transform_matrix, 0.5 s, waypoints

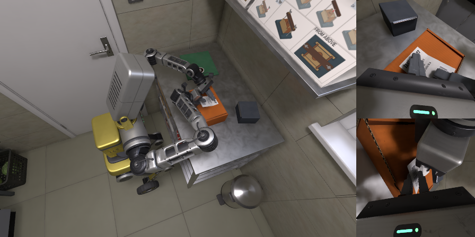R 475 26 108, 77 -2 -64, 64 -2 77, 14. L 546 27 104, 38 -70 -60, -88 -47 -1, 0. Base. Camera 129 -431 933, 18 43 -88, 93 -38 0
right matrix: 0.028 0.642 0.767 0.475 1.000 -0.017 -0.022 0.026 -0.001 0.767 -0.642 0.108; gripper: 0.014
left matrix: 0.278 -0.880 0.384 0.546 -0.534 -0.474 -0.700 0.027 0.798 -0.010 -0.602 0.104; gripper: 0.000
base: 0.000 0.000 0.000

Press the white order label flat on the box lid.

right matrix: 0.031 0.642 0.766 0.450 1.000 -0.022 -0.022 0.023 0.003 0.767 -0.642 0.129
left matrix: 0.287 -0.880 0.378 0.540 -0.543 -0.475 -0.693 0.027 0.789 -0.006 -0.614 0.109
